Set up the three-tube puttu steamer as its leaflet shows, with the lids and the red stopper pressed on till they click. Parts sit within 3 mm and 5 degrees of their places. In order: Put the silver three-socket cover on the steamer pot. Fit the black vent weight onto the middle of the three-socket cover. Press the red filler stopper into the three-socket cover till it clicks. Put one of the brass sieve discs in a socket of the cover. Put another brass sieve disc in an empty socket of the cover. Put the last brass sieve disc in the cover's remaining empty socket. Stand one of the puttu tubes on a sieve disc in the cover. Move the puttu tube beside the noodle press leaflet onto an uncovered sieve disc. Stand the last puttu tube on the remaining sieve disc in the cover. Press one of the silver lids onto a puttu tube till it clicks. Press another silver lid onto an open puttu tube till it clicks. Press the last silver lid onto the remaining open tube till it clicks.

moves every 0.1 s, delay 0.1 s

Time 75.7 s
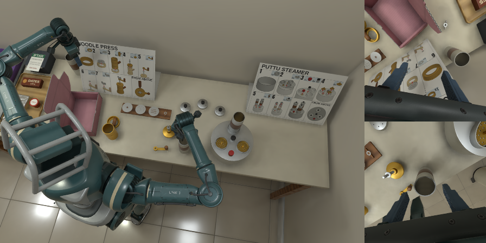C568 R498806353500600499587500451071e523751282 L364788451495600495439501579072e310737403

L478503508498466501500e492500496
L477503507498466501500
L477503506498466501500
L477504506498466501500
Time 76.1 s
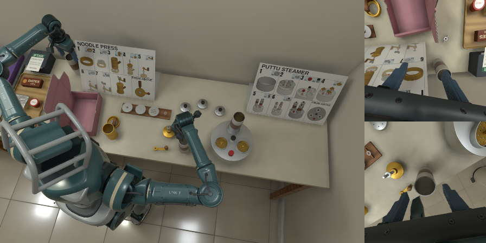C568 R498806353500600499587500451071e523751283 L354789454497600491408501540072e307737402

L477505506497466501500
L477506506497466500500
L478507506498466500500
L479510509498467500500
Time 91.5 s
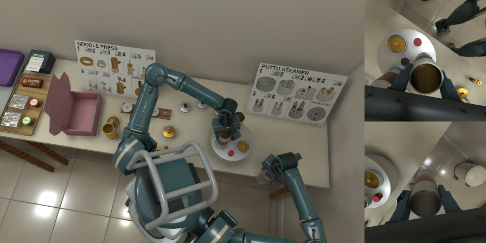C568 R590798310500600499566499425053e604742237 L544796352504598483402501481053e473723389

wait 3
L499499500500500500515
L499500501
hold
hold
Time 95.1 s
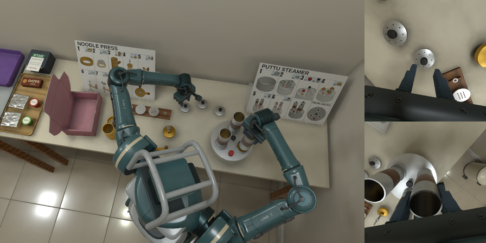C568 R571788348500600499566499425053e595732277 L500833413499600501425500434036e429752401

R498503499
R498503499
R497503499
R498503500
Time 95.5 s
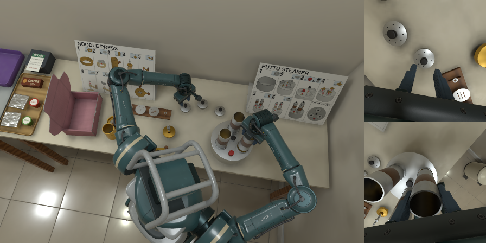C568 R570789348500600499566499425053e595732277 L500833413499600501425500434036e429752401

R499504500
R500505500
R500506500
R500506500
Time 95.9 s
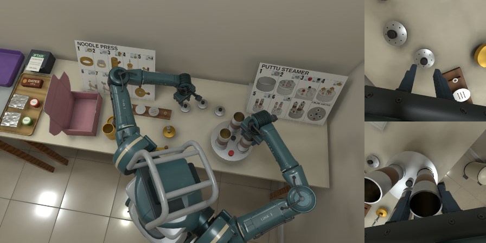C568 R569791348500600499566499425053e595733277 L500833413499600501425500434036e429752401

R500506500
R500505500
R500505500
R500505500
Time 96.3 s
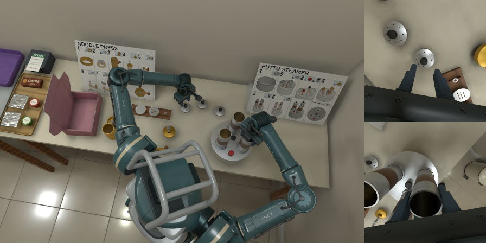C568 R569794348500600499566499425053e596734278 L500833413499600501425500434036e429752401

R500506500
R500506500
R500506500
R500505500
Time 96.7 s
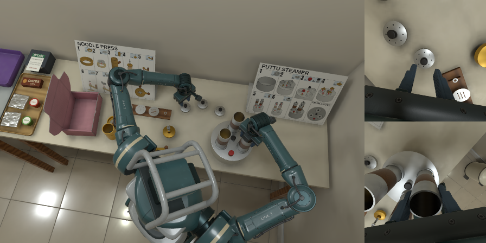C568 R569796348500600499566499425053e596735278 L500833413499600501425500434036e429752401

R500500500
hold
hold
hold
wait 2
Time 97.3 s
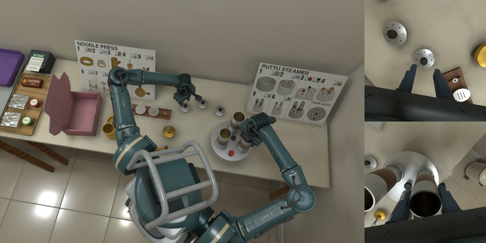C568 R569796348500600499566499425053e596735278 L500833413499600501425500434036e429752401

L501508501
L502516502
L502523501
L502523501
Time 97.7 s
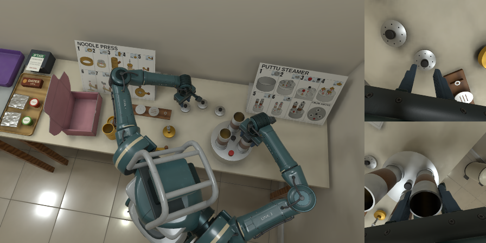C568 R569796348500600499566499425053e596735278 L500837414499600501425500434036e430753402

L501521501
L500516500
L500509500
hold
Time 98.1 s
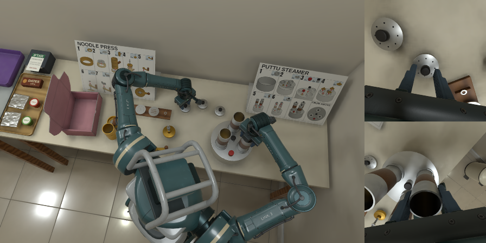C568 R569796348500600499566499425053e596735278 L500845414499600501424500434036e433756403

hold
hold
R500500500500501501514 L500500500500500500464
hold
R500500500500500500500
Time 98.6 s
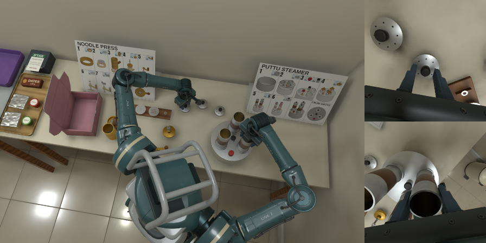C568 R569796348500600499566499425054e596735278 L500845414499600501424500435035e433757403

hold
hold
hold
R500493500 L501493499
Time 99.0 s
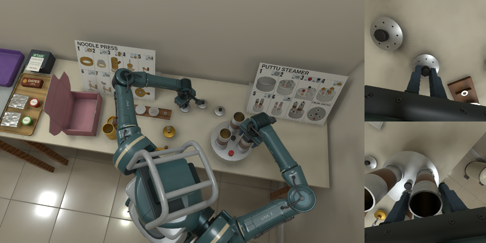C568 R569796348499600499566500424067e596735278 L500845414499600501424500434018e433757403

R500482500 L502481498
R499468498 L506468495500501500500
R498458493 L512459488500502500500e500482498
R496459482 L517454482500503500500
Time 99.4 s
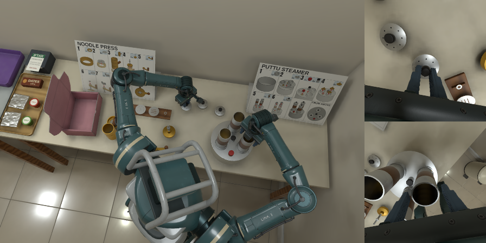C568 R569787347499600499566499424067e595733277 L502836412500600501424500435018e432754402

R493469466 L522454478500504500500
R490480455e508489463 L525456476499504500500
R489487450500500501500e508491459 L526458474499504500500
R488492449e507495458 L527459474500505500500
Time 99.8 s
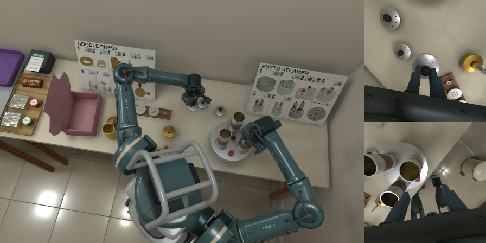C568 R566775335500600499566500424067e596727267 L510819405500600501421500438018e436746402

R487496448 L527461473500505500500
R487500448 L529461472500505500500
R488504449 L529462472500504500500
R490510457 L530463471500505500500
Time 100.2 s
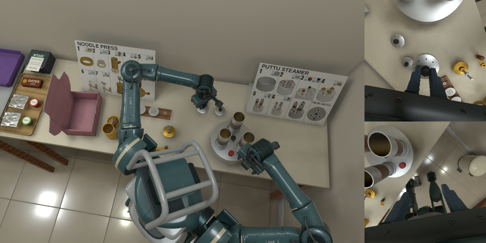C568 R561773314499600499566500424067e599726249 L522802393500600501417501444018e447738400

R492516469e502508475 L530464470499505500500
R495515482 L531465471499505500500
L532466471500505500500
L533467469500505500500e535479481
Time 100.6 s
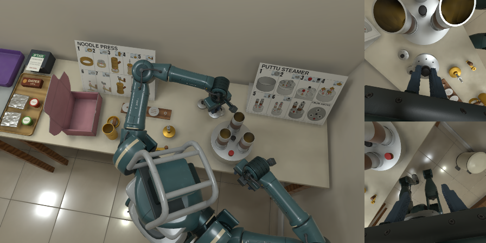C568 R557778300499600499566500424067e600729238 L536785379500600501413500450018e460730396

L533468468500505500500
L533471468500505500500
L534473467500504499500
L536476466500504499500
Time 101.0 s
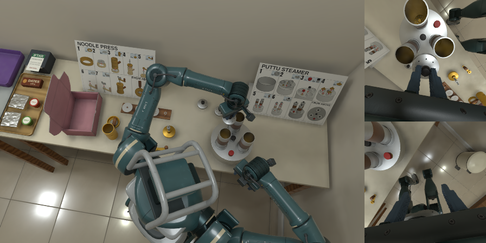C568 R557778300499600499565500424067e600730238 L550772366499600501410500457018e476722387

L537480465500504500500
L537490465500504500500
L536505466500503500500
L528519474500503499500
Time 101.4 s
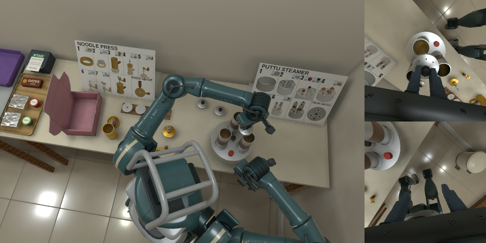C568 R558778300499600499565500424067e600729238 L563766353499600501408500461018e492719375

R500500500 L517527485
L507523495499501499500
L501513499
hold
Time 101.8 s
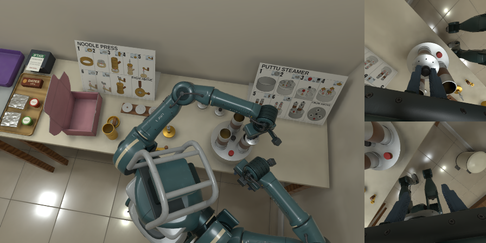C568 R558778300499600499565500424067e600730238 L571775345500600500407500464018e500724370

hold
hold
L500500501
L499501503
L499503504
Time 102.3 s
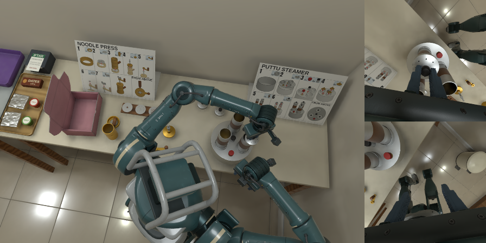C568 R558778300499600499565500424067e600730238 L571776345500600500407500464018e500724370

L499504504
L499503503
L498503504
L498503504
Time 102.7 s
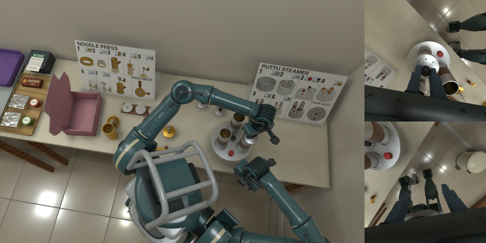C568 R558778300499600499565500424067e600730238 L571777347500600500407500464018e499725371

L499503504
L499503503
L499503503
L499504503
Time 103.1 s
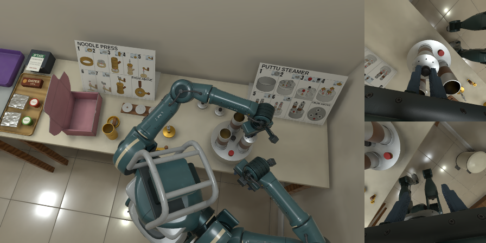C568 R558778300499600499565500424067e600730238 L570778348500600500407500464018e499725373

L499504502
L499505500
L500505500
L500505500
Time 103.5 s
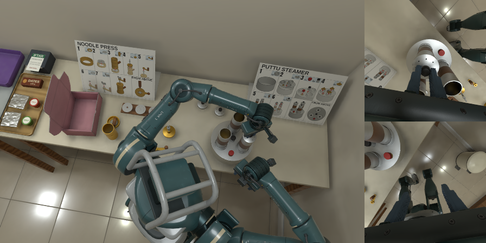C568 R558778300499600499565500424067e600730238 L570780349500600500407500464018e498726374

L500505500
L500505500
L500505500
L500505500
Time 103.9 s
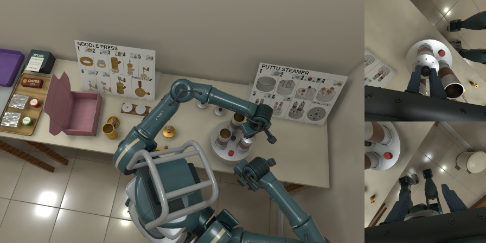C568 R558778300499600499565500424067e600730238 L570782349500600500407500464018e498727374

L500505500
L500500500
hold
hold
hold
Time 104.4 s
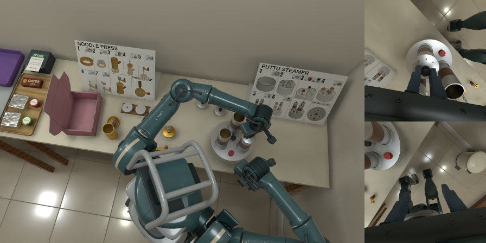C568 R558778300499600499565500424067e600730238 L570783349500600500407500464018e498727374

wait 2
L500501500
L500503500
L500505500
L500508501
L500510501
L501512500500500501500
L501515500
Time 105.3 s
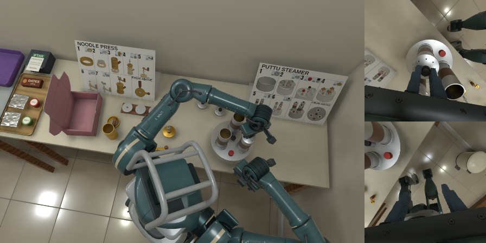C568 R557778299499600499565500424067e600730238 L570783349501600500407501464018e498727374

L500517501
L500519501
L500521501
L500521501
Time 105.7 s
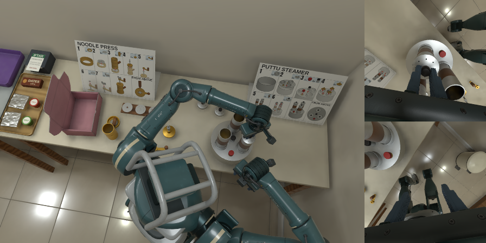C568 R557778299499600499565500424067e600730238 L570784349501600500407501464019e498727375

L500521501
L501501501500500501500
hold
hold
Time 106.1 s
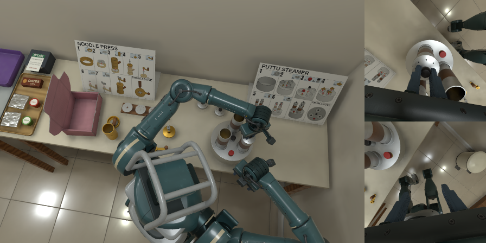C568 R557778299499600499565500424067e600730238 L570784349501600500407501464018e499728375

hold
hold
hold
L499501501500500501512
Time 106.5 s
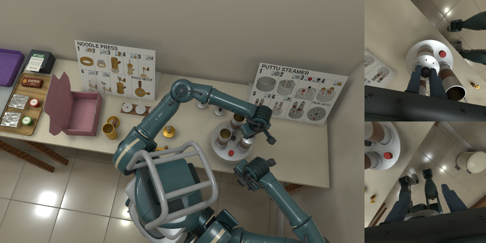C568 R557778299499600499565500424067e600730238 L570784349501600500407501464018e499728374

R500501500
hold
hold
L500494500
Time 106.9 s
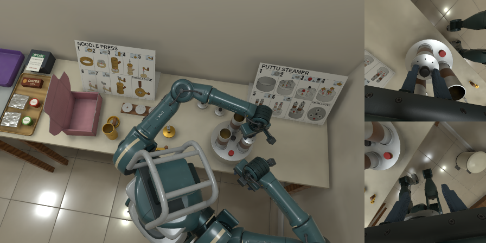C568 R557778300499600499566500424067e600730238 L570784349500600500407500464030e499728374

L500482500
L494477509501499500500
L483484525501497500500
L474495539500495500506
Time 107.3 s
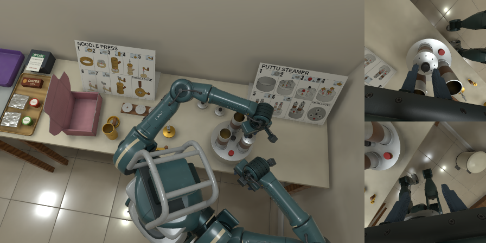C568 R558778300499600499565500424067e600730238 L570780349500600500407500464030e497725374

L471506544500494500500
L471512544500493500500
L471516543500492500500
L472518543500492500500
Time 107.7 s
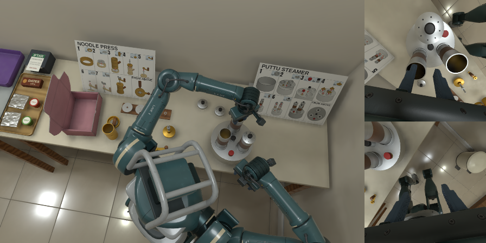C568 R558778300499600499565500424067e600730238 L558780367500600501410500456036e484726385

L472520543500492501500
L472522541500491501500
L473524541501491500500
L474526540501491500500
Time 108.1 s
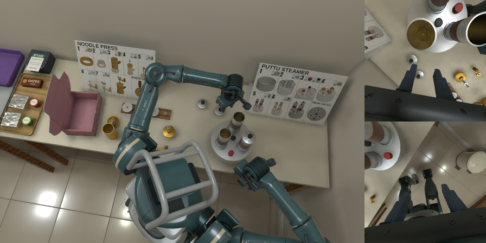C568 R558778300499600499565500424067e600730238 L546788385499600501416500445036e471730394

L475528539500491501500
L476531537500491501500
L477534536500491500500e480514508
L478537533501492500500
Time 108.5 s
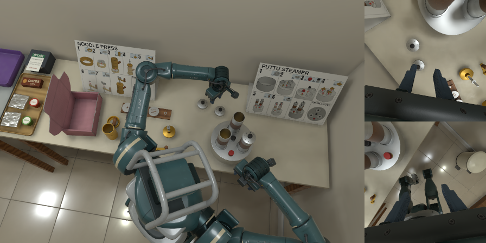C568 R558778300499600499565500424067e600730238 L536799402499600501424500435036e461737399

L479540531501492500500
L483543526500493500500
L486546522500493500500
L490544516501494500500
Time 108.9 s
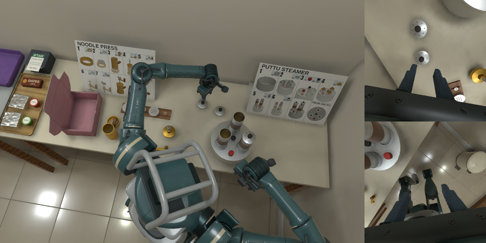C568 R557778300499600499565500424067e600730238 L527816415499600501432500427036e455744402

L494538509501496500500
L498525504500498500500
L499512501
hold
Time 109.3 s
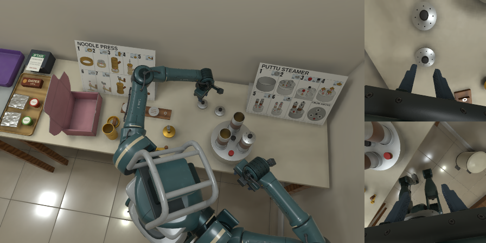C568 R558778300499600499565500424067e600730238 L524832419498600501436500423036e455752403

hold
L502508500
L503516499
L502523499
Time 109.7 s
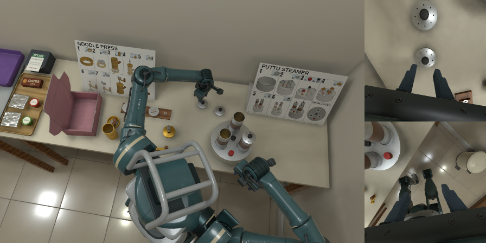C568 R558778300499600499565500424067e600730238 L524833419498600501437500423036e455752403

L501523500501499500500
L500521500
L500516500500500500500
L500509500
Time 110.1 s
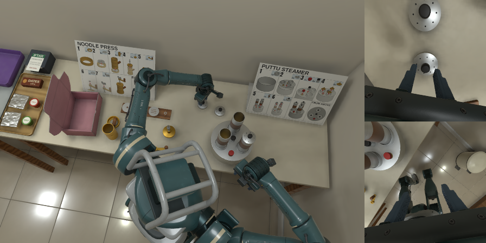C568 R558778300499600499565500424067e600730238 L525843419498600502437500422036e458757403

hold
L501500500
hold
L500500500500500500464
hold
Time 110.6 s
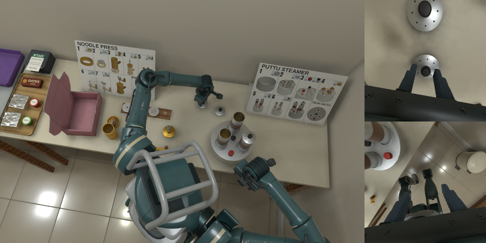C568 R558778300499600499565500424067e600730238 L525845419498600501437500423036e458758403

hold
hold
hold
hold
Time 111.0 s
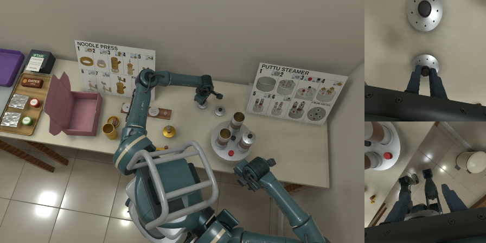C568 R558778300499600499565500424067e600730238 L525845419498600502437500423018e458758403

L500498500
L501488498
L502475494500502500500e496483499
L504462486500504500500
L506455477500507500500
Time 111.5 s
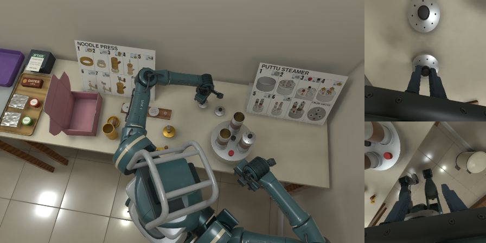C568 R558778300499600499565500424067e600730238 L525840418498600502436500423017e457755403

L508453472500508500500
L509453470500509500500
L510454468499510501500
L510455467499511501500
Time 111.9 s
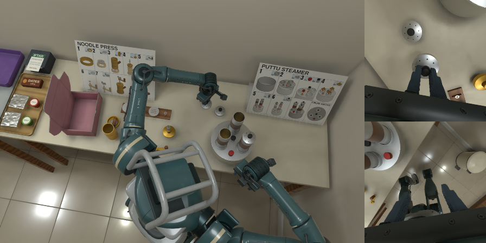C568 R558778300499600499565500424067e600730238 L528821407499600502428501431017e456745402

L510456467500511500500
L510457467500511500500
L510457466499511500500
L511457465499512500500e512476489
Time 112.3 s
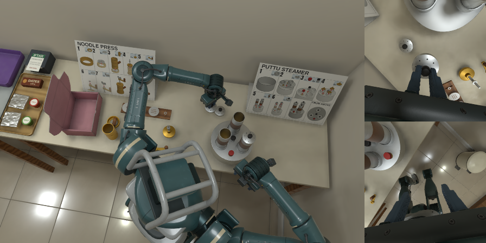C568 R557778300499600499565500424067e600730238 L532802394499600502418500442017e458737399

L511458464500512500500
L511458463500512500500
L511460462500511500500
L512462461500511500500
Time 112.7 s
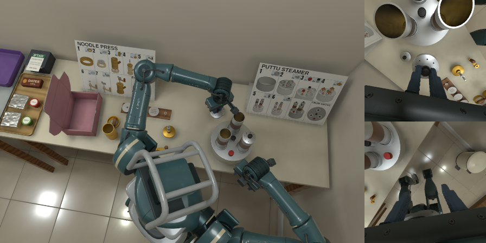C568 R558778300499600499565500424067e600729238 L536787381499600502411500455017e463727394

L512464459499510500500
L513469457499510500500
L513483456500509500500
L513499458500508500500
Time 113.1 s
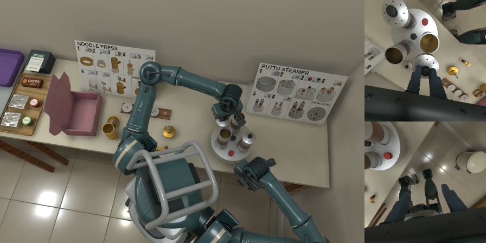C568 R558778300499600499565500424067e600729238 L542769362499600502404500471017e471719387

L509516471500506500500
L505525486499504500500
L502519497
L500508500
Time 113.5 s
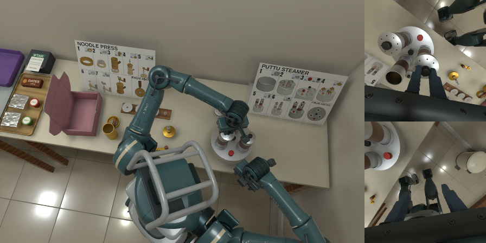C568 R558778299499600499565500424067e600729238 L546772349499600503402500480017e479719384

hold
hold
hold
L500501502
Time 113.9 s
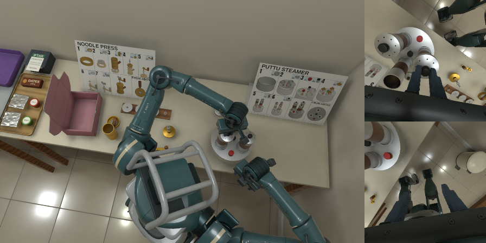C568 R558778300499600499565500424067e600729238 L546776349499600502402500481017e479720384

L499502504
L499503505
L499503504
L499503504
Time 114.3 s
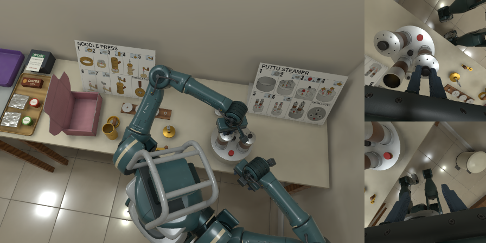C568 R558778300499600499565500424067e600729238 L545776350499600502402500481017e479721385

L499503504
L499503504
L499503504
L499503504
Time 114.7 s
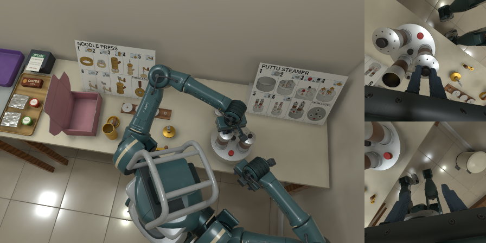C568 R558778300499600499565500424067e600730238 L545778352499600502402500481017e478721386

L499503504
L499504503
L500505501
L500505500
